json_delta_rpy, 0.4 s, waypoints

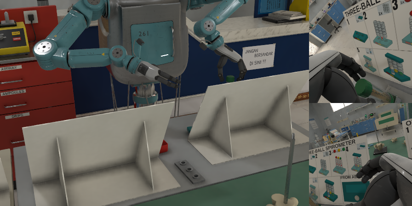R 457 -51 216, 7 86 -50, 100 -8 0, 58, tips 15 10 124, 24 83 125, 6 83 125. L 481 184 194, 0 0 -100, -52 -86 0, 47, tips 15 -16 124, 24 -77 125, 6 -78 125. Base. Camera 1703 -603 684, -86 33 -38, 37 93 -3

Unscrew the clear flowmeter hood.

{"right": {"position": {"x": -0.2, "y": 0.1, "z": -0.1}, "grip": 0.61, "thumb": {"thumb_x": 0.1, "thumb_y": -0.5, "thumb_z": 0.0}, "index": {"index_x": 0.1, "index_y": 0.2, "index_z": 0.0}, "middle": {"middle_x": 0.0, "middle_y": 0.2, "middle_z": 0.0}}, "left": {"position": {"x": -0.3, "y": 0.2, "z": 0.0}, "rotation": {"roll": -0.2, "pitch": -0.1, "yaw": -52.0}, "thumb": {"thumb_x": 0.2, "thumb_y": 0.1, "thumb_z": 0.0}, "index": {"index_x": 0.8, "index_y": 0.0, "index_z": -0.1}, "middle": {"middle_x": 0.1, "middle_y": -0.5, "middle_z": 0.1}}, "base": {"forward": 0.0, "left": 0.5, "turn_left": 0.0}}
